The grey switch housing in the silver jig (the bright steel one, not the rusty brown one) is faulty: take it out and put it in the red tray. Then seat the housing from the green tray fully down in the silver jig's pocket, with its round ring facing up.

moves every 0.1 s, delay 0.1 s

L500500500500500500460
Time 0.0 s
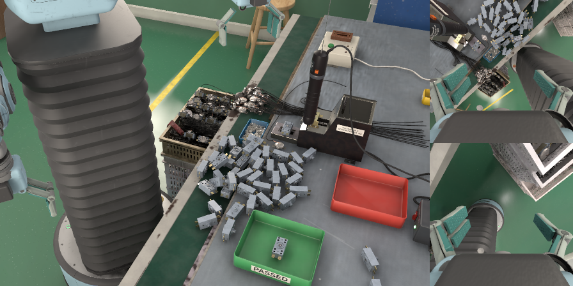C541 R402669390500600500408500461120e379631443 L521617484500600500408500461120e522538541

R501498498499500500500 L502507501500502500460
R502496496498500499500 L507518502499506501460
R503494494496500498500 L512530504498510501460
R503493494495500498500 L516538505498513501460
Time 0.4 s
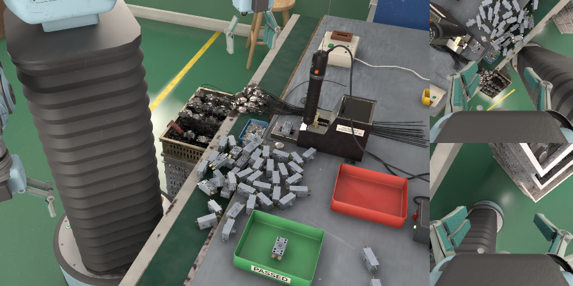C541 R402667388502600496408500461120e379631443 L524626485498600498404498471063e526548543

R504493493495500498500 L517543506498514500470
R504492492494500498500 L517545507497514499500
R503491491494500498500 L516544506497514499500
R503491491494500497500 L516544507497514499500
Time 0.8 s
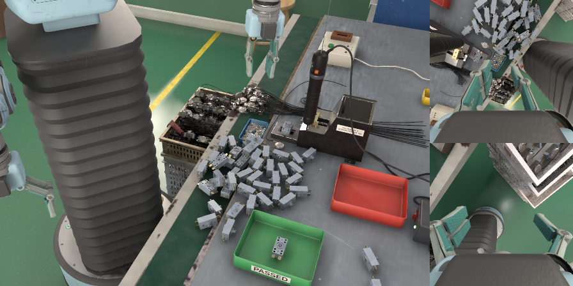C541 R404664385504599489408500461120e380631443 L531643487496600495401496489040e529572549

R503490491494500497500 L517544508497515498500e495538509
R503490491494500497500 L516544508497515497500e491545511
R503490492494500498500 L517543510496515497500e491536510
R503490493494500498500 L519541513495515497500
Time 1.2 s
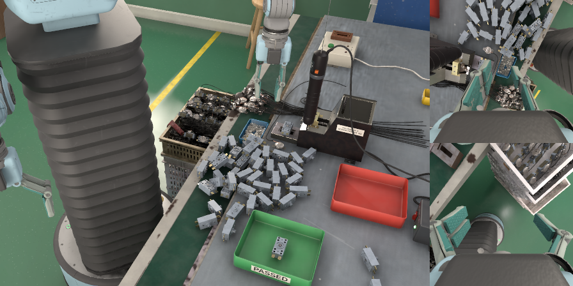C541 R405660382508598480408500461120e379631443 L538662491496599491401497511040e526589553

R503489493494500498500 L522537515494515496500
R503491493494500498500 L522533516493514495500
R503492493495500498500 L521525514493512495500
R502493495496500498500 L519518512494509495500
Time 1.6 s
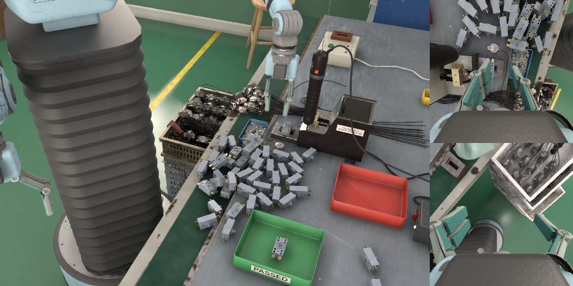C541 R407656378512595472408500461120e380630443 L548677498497598480405504532040e523594556

R501494496497500498500 L513510508496506496500
hold
hold
hold
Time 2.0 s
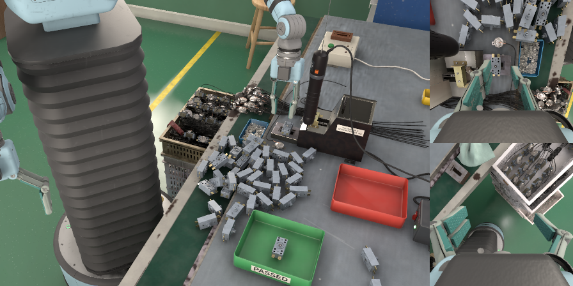C541 R407654378513594470408500461120e379630443 L550679500499598478407507536040e523594557

L502501500
L507509498
L510518495500501500500
L509522494
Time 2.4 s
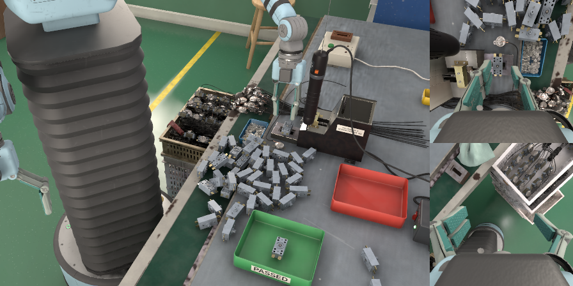C541 R407654378513594470408500461120e379631443 L553684498498598478407506537040e520603556

L506521496500501499500
L503519497
L500515499
L499509500
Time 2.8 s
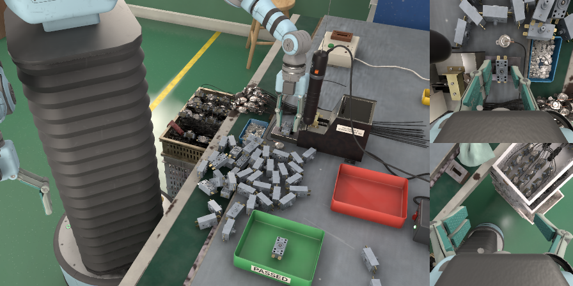C541 R407655378513595470408500461120e379631443 L554691498498598478408507538040e516613551

hold
hold
L501500500500500500478
hold
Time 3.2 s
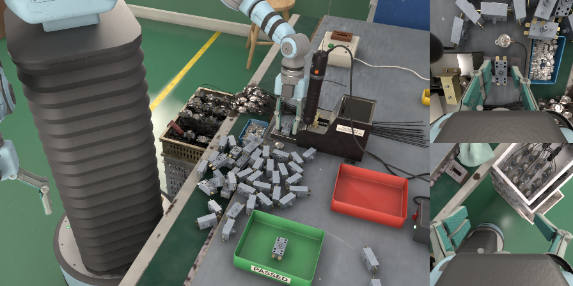C541 R407654378513594470408500461120e379631443 L554692497498598478408507537033e516614551

hold
hold
hold
hold
R500499500 L498488500500498500500
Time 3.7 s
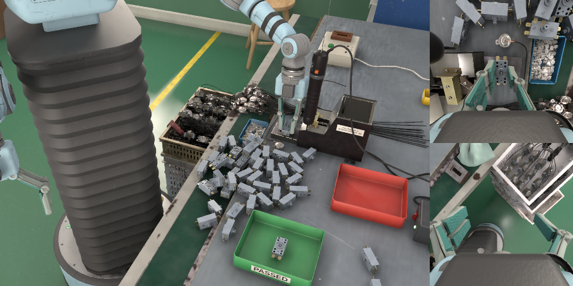C541 R407655378513594470408500461120e379631443 L554692497499598478408507537024e516614550

R500498500499500500500 L494477499501496499490
R500497499 L486474496501491499500
R500496499499500499500 L479477491500485499500
R500496499498500499500 L477479482498483499500
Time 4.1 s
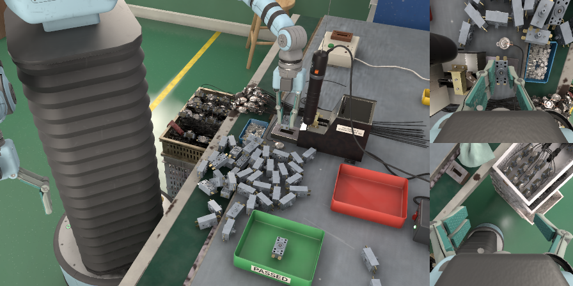C541 R407654377513594469408500461120e379630443 L550683496504598479404509528024e519603556

R500496499 L479480475496483499500
R500497499499500499500 L485483470495483499500
R500496498499500499500 L491486467494483499500
R500496498498500499500 L497488465494483498500
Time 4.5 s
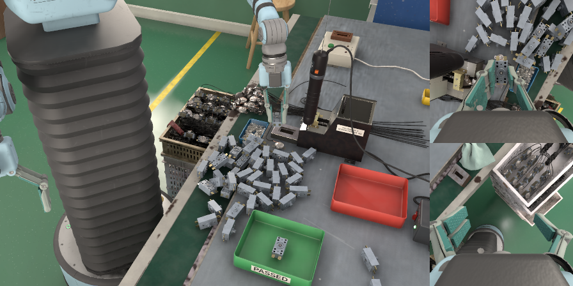C541 R407652377514593467408500461120e379630443 L543675484513596476401513498023e518608554

R501495499 L501489465493484497500
R501495499498500499500 L506489464493484496500
R500495499 L512490464493483496500
R500496499498500500500 L517490464494483496500
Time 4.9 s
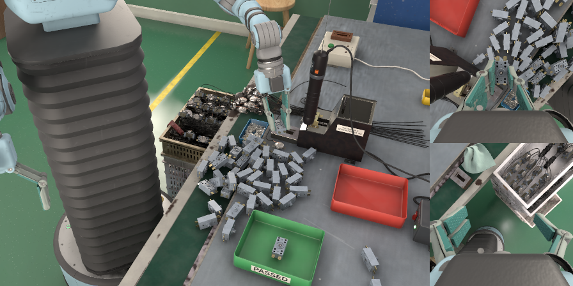C541 R408650377516592464408500461120e379631443 L545670468523593471405515473023e513621542

R500496498498500499500 L520490465494483495500
R501496499 L524490465494483495500
R500495499499500499500 L528489465494483495500
R500495499498500500500 L533489467494483495500
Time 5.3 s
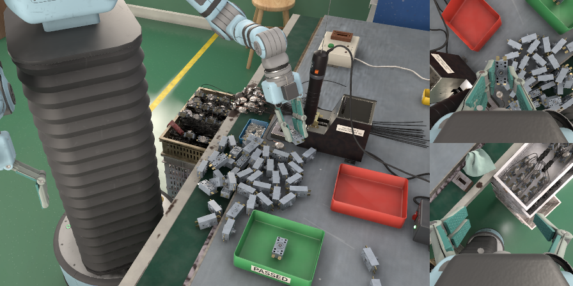C541 R408648376517591462408500461120e379630443 L555666453535589471415517449023e509627522

R500496499498500500500 L536488469494483495500
R501496500499500499500 L540487472493484495500
R501496499499500499500 L541487475493485495500
R500496499 L541487478493485496500
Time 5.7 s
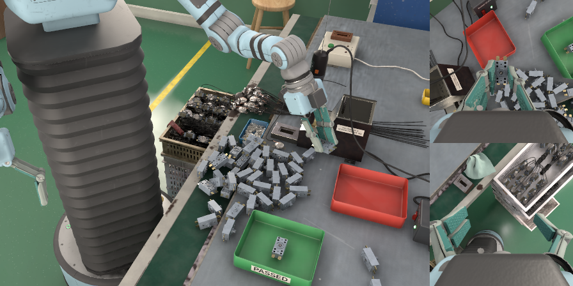C541 R408646376517590460408500461120e379630443 L572661441545585473431515430023e509621503

R500497500499500499500 L539487481493487496500
R500497500498500499500 L533489486494489496500
R500497500 L524491491496492496500
L512495496498496497500
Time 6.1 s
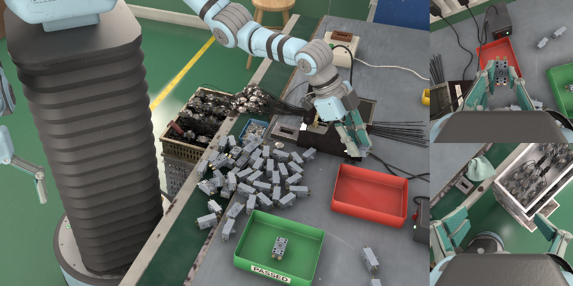C541 R408645375518589458408500461120e379631443 L584657434551582474442511419023e512609490

hold
hold
hold
L501500501
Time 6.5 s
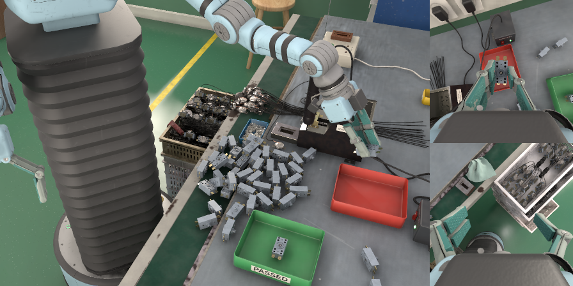C541 R408645375518589458408500461120e379631443 L586656434554580475444511418023e512608490

hold
R500501500 L500501501
R499506500e500507499 L500506501e500507501
R499513500e500514499 L500513500e500514500
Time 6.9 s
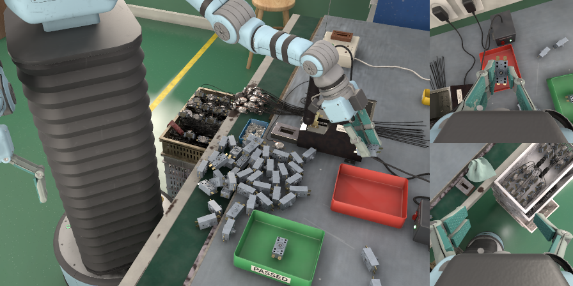C541 R408645375518589458408500461120e379631443 L587657434554580475444511418023e512609490

R500520500e500521500 L500520500e500520500
R500524499e500522501 L500524499e500521499
R500527500e499524502 L500526500e500522499
R500523500e500523501 L500522500e500522500
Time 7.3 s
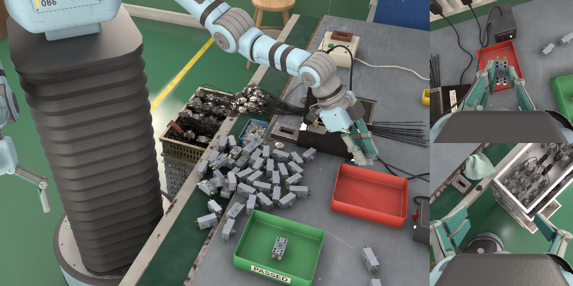C541 R408656375518589458408500461120e379641444 L587668434554580475444511418023e512618490

R500519500e501521500 L500519500e500521500
R500521501e500521500 L500521500e500521500
R500521501e500521500 L500521500e500521500
R500520500e500521500 L500520500e500521501
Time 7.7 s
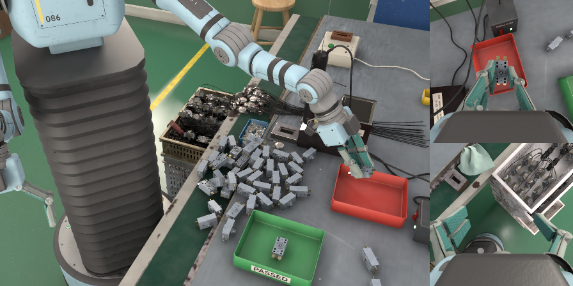C541 R408664375518589458408500461120e379650444 L587676434554580475444511418023e512627490

R500519500e500520499 L500519500e500521501
R499520500e500521500 L500520501e500522501
R499521500e500521500 L500521501e500522501
R500520500e500521500 L500520500e500521500
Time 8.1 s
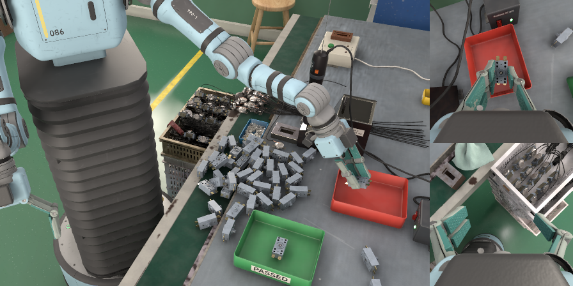C541 R408673375518589458408500461120e379659444 L587685434554580475444511418023e512636490

R500517500e501519499 L500517499e500521500
R500512500e501516497 L499512500e501519501
R500505500 Le501510501
hold
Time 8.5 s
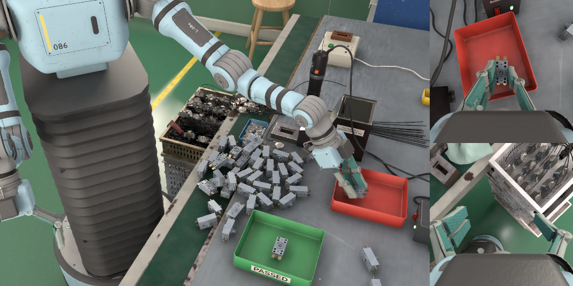C541 R408679375518589458408500461120e379666443 L586691434554580475444511418023e512644490

L500500500
hold
hold
L500504501
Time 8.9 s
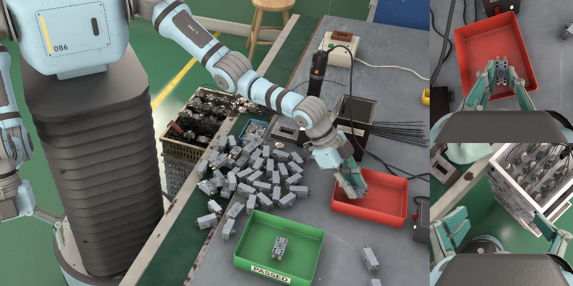C541 R408679375518589458408500461120e379665443 L587691434554580475444511418023e512643490

L500507501499499501514
hold
L500501500
hold
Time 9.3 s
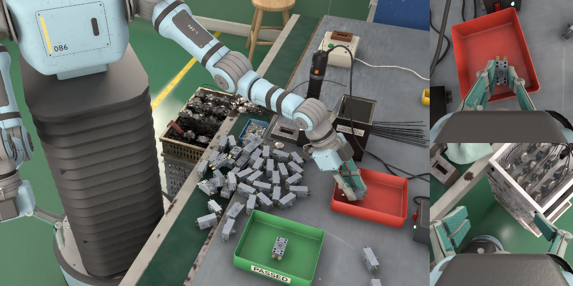C541 R408679375518589458408500461120e379665443 L587693434553581474445510417023e512643490

hold
hold
hold
hold
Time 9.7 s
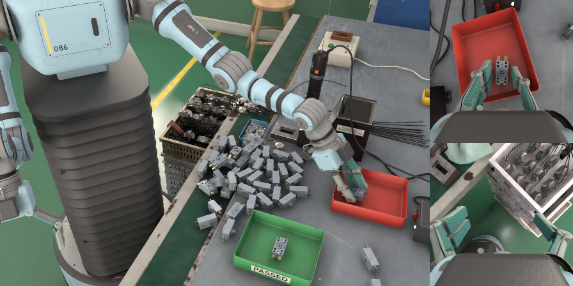C541 R408679375518589458408500461120e379665443 L587693434553581474445510417038e512643490

L500499500
L498491501
L496482502
L494476501500502499500
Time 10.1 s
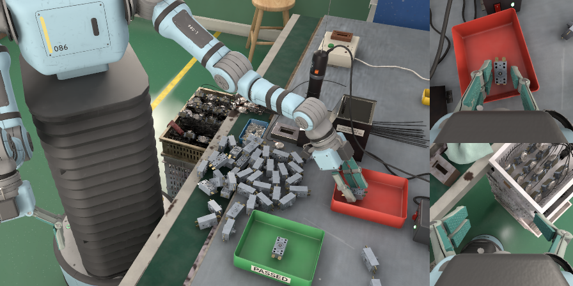C541 R408679375518589458408500461120e379665443 L586689434553581474445510417038e512644491

L493474498501505499500
L491478493503510499500
L488484488504515499500
L484489484504517499500
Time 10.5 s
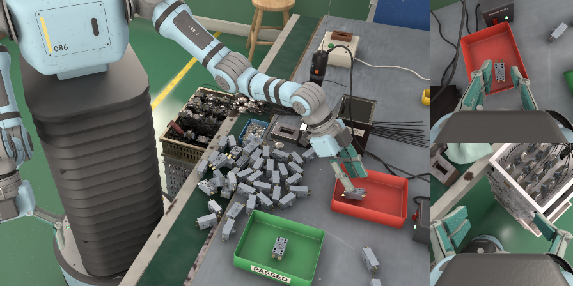C541 R408679375518589458408500461120e379665443 L582680432551581470434514426038e513645492

L481492482504517499503
L480495482504517499500
L478496481503518499500
L477497481503518500500
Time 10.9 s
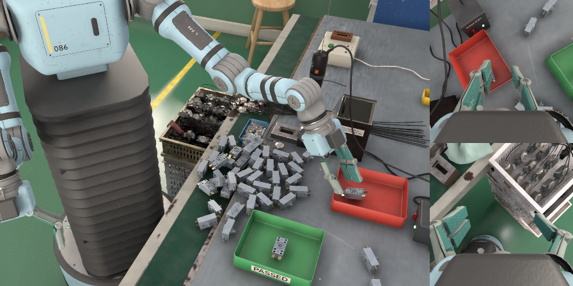C541 R408679375518589458408500461120e379665443 L574678424544582463418519446041e511645490

L476498480503518500500
L476500480504518499500
L476500481503518499500
L475500481503518499500
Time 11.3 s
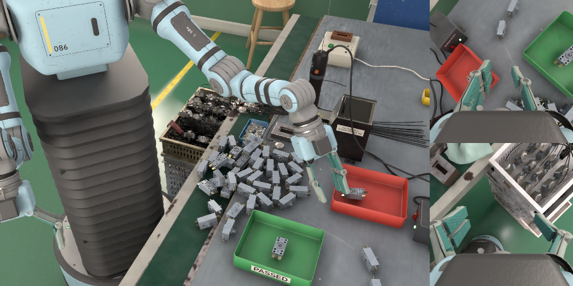C541 R408679375518589458408500461120e379665443 L565677416535583457408522467041e508645486

L474500480503517499500
L475501481503517499500
L474501481503518499500
L474501482503518498500
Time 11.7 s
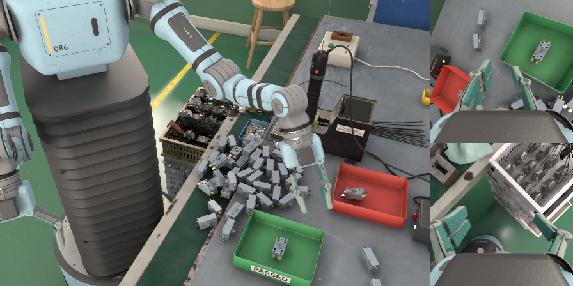C541 R408679375518589458408500461120e379665443 L554678408525585453403525493041e505644481

L473501481502518498500
L473501482502517499500
L474500483502517499500
L476500485502516499500
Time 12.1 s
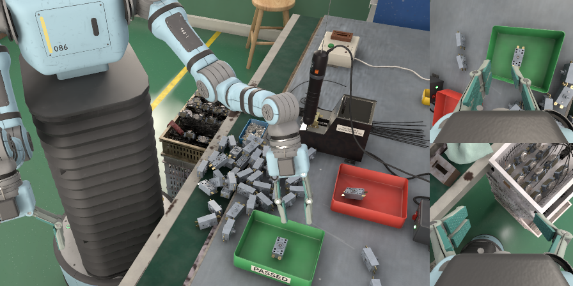C541 R408679375518589458408500461120e379665443 L541678399514586451407527523041e501641476

L479500488502513499500
L488500494501507499500
hold
L500500500
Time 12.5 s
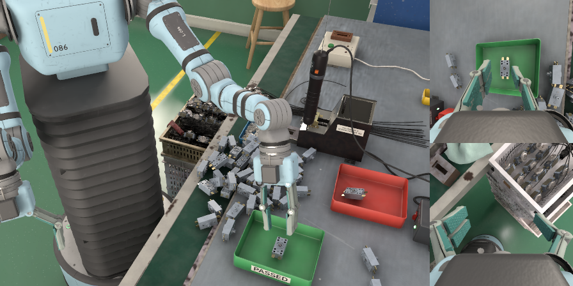C541 R408679375518589458408500461120e379665443 L535678396509587452411528535041e499640474

hold
hold
L501510497498501501500
L502520494497502502500
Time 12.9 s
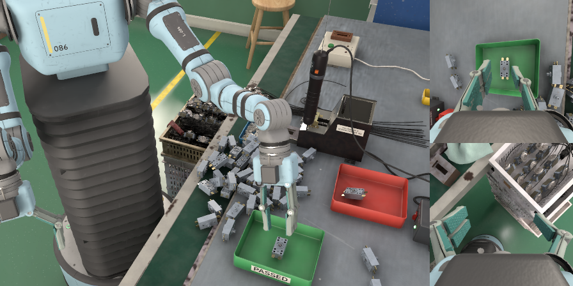C541 R408679375518589458408500461120e379665443 L535680395508587451411528535041e499639474

L502523494497502502500
L502521496497502501500
L501519498
L500515500
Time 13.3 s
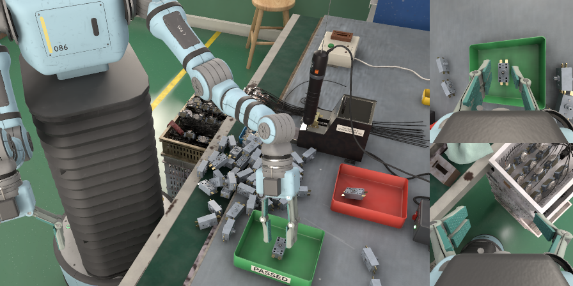C541 R408679375518589458408500461120e379665443 L536689393505585448411527536041e499638473

L499509500
hold
L500500500
L500499500500500500474
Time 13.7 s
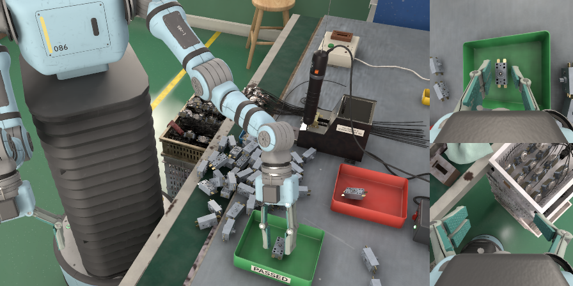C541 R408679375518589458408500461120e379665443 L536691393505585447411528536041e499638473

hold
L500500500
hold
hold
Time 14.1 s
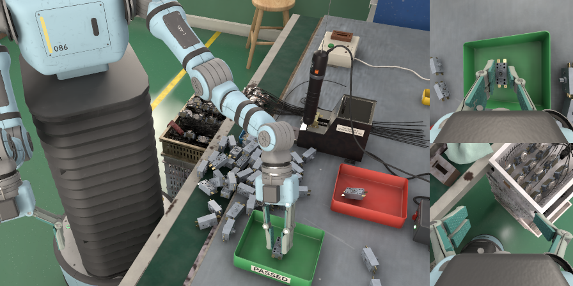C541 R408679375518589458408500461120e379665443 L536691393505585447411528536024e499638473

hold
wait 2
R500498500 L500498500
R500492500e500492500 L500492500e500491500
R500483500e500483500 L500483500e500482500
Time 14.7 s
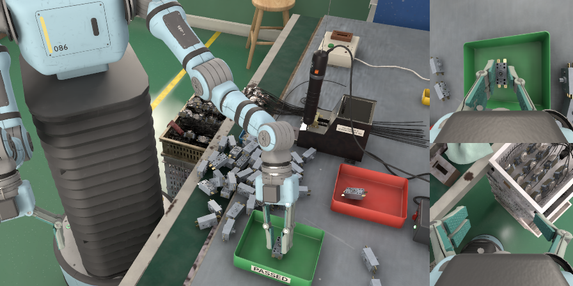C541 R408677375518589458408500461120e379664443 L536689393505585447411527536024e499637473

R499475500e500477500 L500475501e500477500
R499473501e500476499 L500472501e500478501
R500475501e501477499 L500474501e500479500
R500479500e500479500 L499479501e500479500
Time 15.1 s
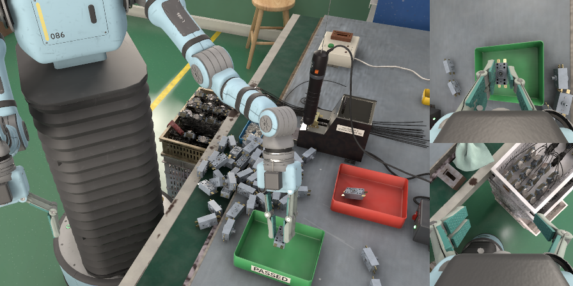C541 R408667375518589458408500461120e380654442 L536679393505585447411528536024e499627473

R500483500e499480502 L499483500e500478500
R500490500e499486503 L500489500e500481499
L500496500
hold
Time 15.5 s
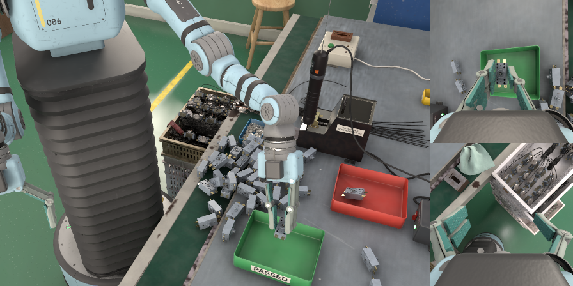C541 R408662375518589458408500461120e379648443 L536674394505585447411527536024e499620473

hold
hold
hold
L503500513501494501500
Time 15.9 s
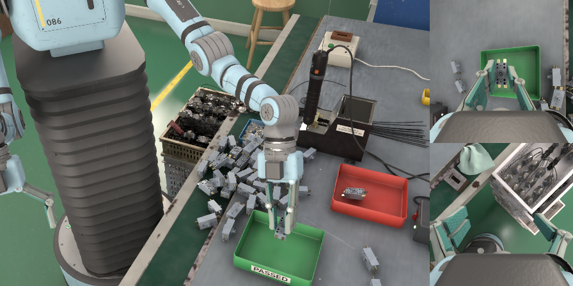C541 R408662375518589458408500461120e379648443 L536674394505585448411527535024e499620473

L505501528501489502500
R500499501 L505502540501486503500
L505503547501483503500
L504502549501483502500
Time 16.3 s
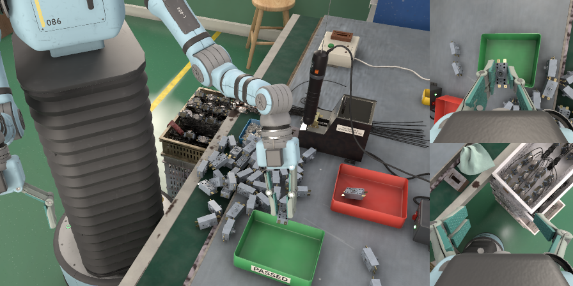C541 R408662375518589458408500461120e379648443 L538674409513586450405525517024e499638487

L503502550501483502500
L502501551501482502500
L501501553501481501500
L501501552501482501500
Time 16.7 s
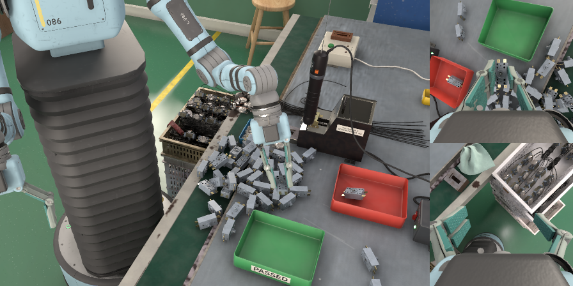C541 R408662375518589458408500461120e379648443 L539674433527585456404524488024e501648507

L501501553501482501500
L501500551501482500500
L501500552501482500500
L501501550501482500500
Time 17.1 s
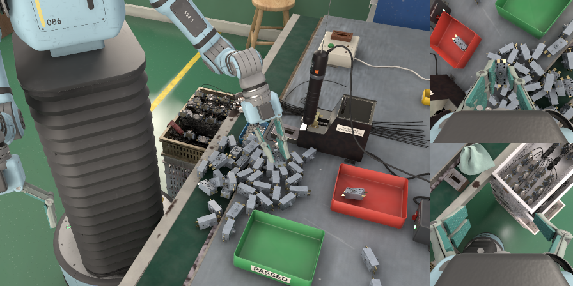C541 R408662375518589458408500461120e379648443 L539674455538585463410524463024e505648528

L501501550501482500500
L501501549501481500500
L502501547501481500500
L504502545501482500500
